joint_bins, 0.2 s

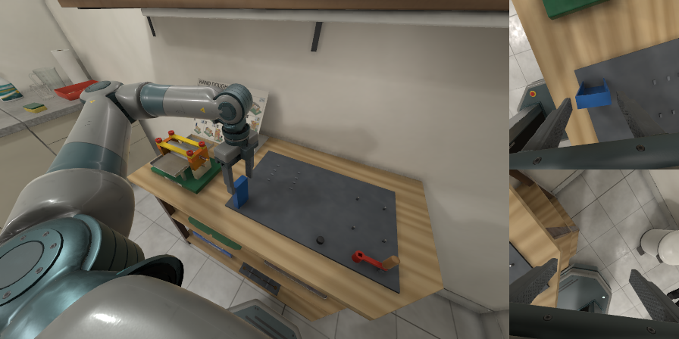R joints 73 80 -50 127 -78 110 -88, 405 -445 184, 0 0 -100, -69 -72 0, 128. L joints 95 57 -85 136 -82 95 160, 427 260 129, 0 0 -100, 99 -15 0, 80. Torso joints 617. Base. Head 29 44. Camera 126 39 546, 63 35 -70, 49 -87 0

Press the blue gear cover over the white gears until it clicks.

128 128 128 128 128 128 128 255 123 128 126 129 122 125 128 159 128 128 128 128 128 128
